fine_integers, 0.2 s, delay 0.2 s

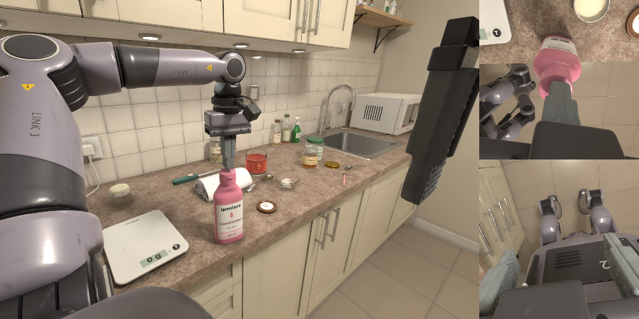R 275 53 1272, 0 0 -100, 0 -100 0, 94. L 370 476 1136, -1 1 -100, 98 -21 -1, 0. Camera 113 76 1332, 55 75 -37, 81 -59 0
27486,5278,127185,-31402,5,2,9400,36995,47571,113583,-24334,-19711,40,0

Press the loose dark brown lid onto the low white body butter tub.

27428,5201,127230,-31393,-2,-11,9400,43633,49006,113956,-24544,-19159,-404,3539
